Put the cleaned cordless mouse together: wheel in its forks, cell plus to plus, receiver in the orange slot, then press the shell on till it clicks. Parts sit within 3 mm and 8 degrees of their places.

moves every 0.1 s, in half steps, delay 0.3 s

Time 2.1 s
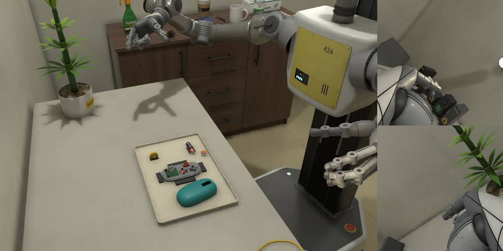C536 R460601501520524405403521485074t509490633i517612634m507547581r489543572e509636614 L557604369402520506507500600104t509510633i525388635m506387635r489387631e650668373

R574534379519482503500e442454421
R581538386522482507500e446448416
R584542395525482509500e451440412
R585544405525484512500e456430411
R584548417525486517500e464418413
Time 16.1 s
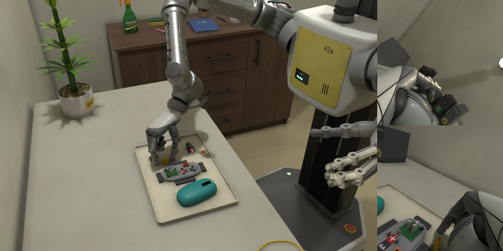C536 R474666434503594465417483446022t514524634i517578635m507547581r489543571e489569533 L557604369402520507507500600104t509510633i525388635m506387635r489387631e650668373

Rt502510500i500490500
Rt501510500i500489500
Rt500503499i500496499m500500499
Rt500504499i501496498m500500496r500500497
Rt501507498i501494498
Rt501508499i501493499m500500497r500500497
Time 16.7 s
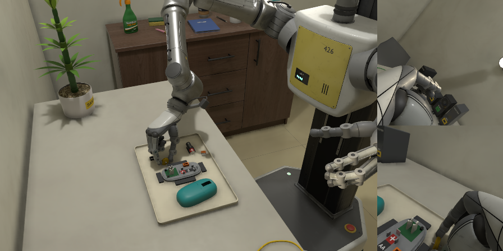C536 R474666434503594465417483446010t515532635i516569636m507547580r489543571e489569534 L557604369402520507507500600104t509510633i525388635m506387635r489387631e650668373

Rm500500497r500500497
hold
Rt500507498m500500497r500501497
R503494499500502500500
R504482493501502498500m500500497
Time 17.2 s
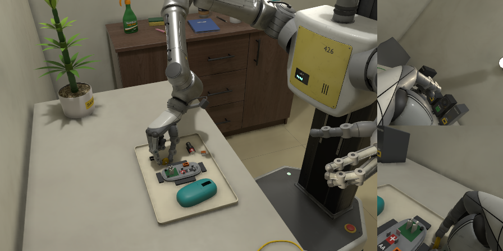C536 R474666434503594465417483446010t516532635i517569636m507547575r489543567e489569534 L557604369402520507507500600104t509510633i525388635m506387635r489387631e650668373

R509470482503508492500
R514460468506518484500
R514458461509522479500
R514464461511522481500
R512478467508518484500
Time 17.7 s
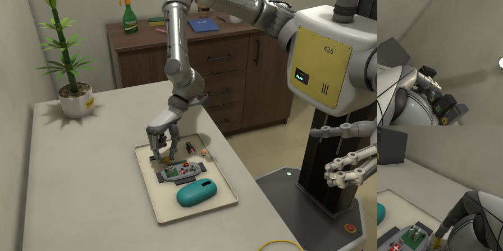C536 R475661431506594466414487450010t516532634i517569636m507547571r489544564e490566531 L557604369402520507507500600104t509510633i525388635m506387635r489387631e650668373

R512496479505512489500
R507506490503506492500
hold
hold
hold
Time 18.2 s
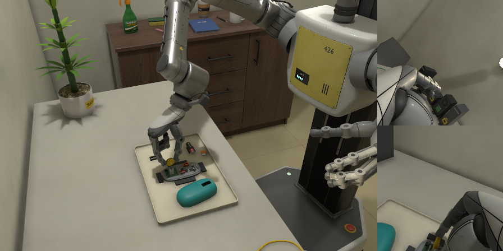C536 R479656422514595472407504465010t516532634i517569636m507547571r489544564e496561520 L557604369402520507507500600104t509510633i525388635m506387635r489387631e650668373

L486504510489502495500
L467512517478506490500
L448520523468508483500
L436524527460512481500
L430526530457516478500
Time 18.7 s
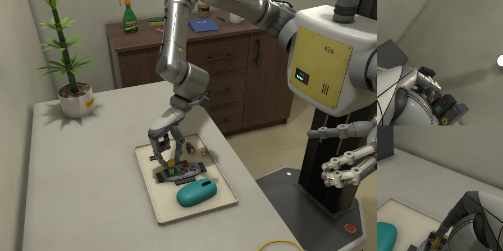C536 R479656422515595472406505465010t516532634i517569636m507547571r489544564e496562519 L556605370403522506507503600104t509510633i525388635m506387635r489387631e650668373

L427530533453518476500e478476478
L425532534453520476500
L422532534453524476500
L422530534456526476500
L423530533458528477500
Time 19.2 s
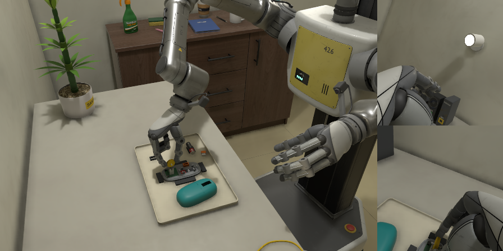C536 R479657422515595472406504465010t516532634i517569636m507547571r489544564e496562519 L537614377411544506525539589104t509510633i525388635m506387635r489387631e646662368

L423530533459530475500
L422530534459534475500e448452477
L422530534463536476500
L423532533465536477500
L423530533466538475500
